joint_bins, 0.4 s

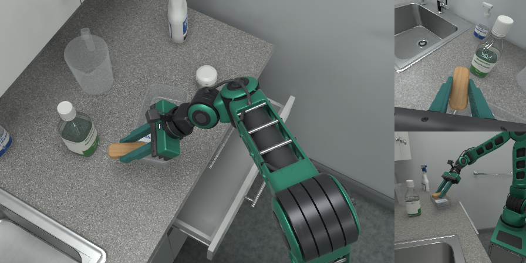R joints -68 12 -63 119 -59 20 147, 694 288 1032, 14 71 -69, 98 -19 0, 35. Camera 219 240 2054, 42 -12 -90, -27 -96 0

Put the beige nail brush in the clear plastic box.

159 142 120 119 119 118 137 58
